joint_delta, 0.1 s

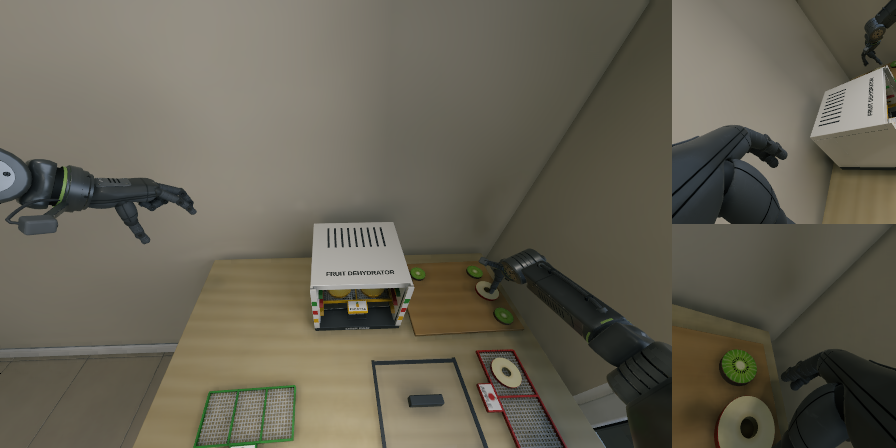R joints 36 53 -46 62 35 -49 56, 564 -522 79, 0 1 -100, 76 -65 -1, 81, tips 13 -8 104, 20 86 105, 5 86 105, -8 34 55, -18 33 50. L joints 92 83 -78 111 111 -56 -20, 483 296 422, 14 -15 -98, -68 70 -21, 77, tips 13 6 104, 20 -84 105, 5 -84 105, -8 -33 55, -18 -33 50. Torso joints 920. Base. Camera 138 -3 717, 74 -3 -67, -4 -100 0

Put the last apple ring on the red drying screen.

R505494499490494504498500t500500500i500500500m500499500l500500500 L500500500500501500500500t500501500i500499500m500500500r500500499l500500500 B500500500
